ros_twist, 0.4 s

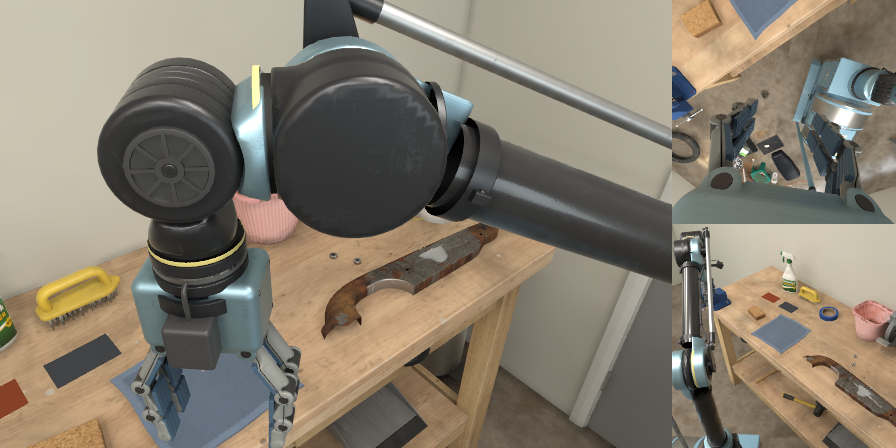R 155 506 1231, 0 0 -100, 3 -100 0, 84. Camera -113 387 1609, 83 8 -55, 10 -99 1

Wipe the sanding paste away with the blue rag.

twist: {linear: {x: 0.158, y: 0.081, z: -0.118}, angular: {x: -0.02, y: 0.00, z: 0.41}}
gripper: {position: 0.070}
